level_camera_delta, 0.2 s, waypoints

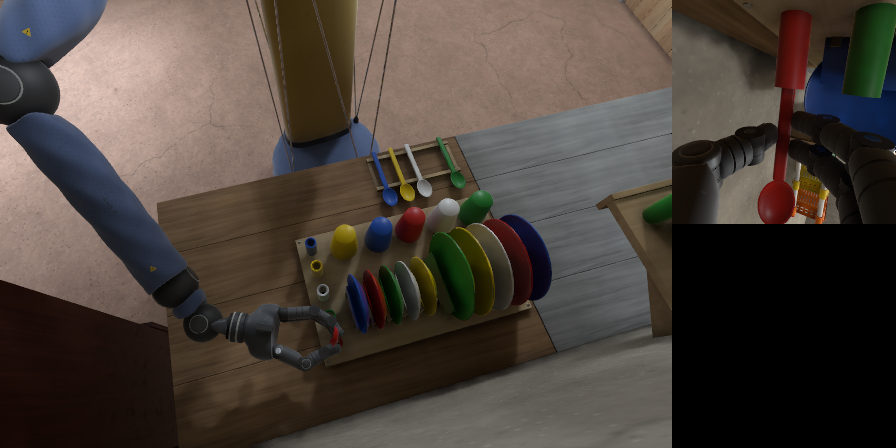R -1 806 86, 99 10 -12, 11 3 99, 8, tips 0 -16 177, 15 15 178, -15 14 178. Base. Camera 927, 1 92 39, 100 -1 0

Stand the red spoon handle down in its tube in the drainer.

R500516500500501501492t500509497i500493497m500491497 B500500500
